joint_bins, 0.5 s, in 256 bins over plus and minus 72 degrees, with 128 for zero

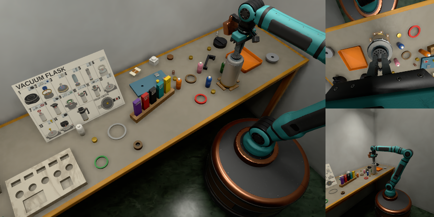R joints -14 -28 118 0 90 7, 366 73 228, 0 0 -100, -12 99 0, 11. Camera -294 839 1017, 53 -28 -80, -46 -89 1

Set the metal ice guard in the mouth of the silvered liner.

128 128 130 128 126 128 17
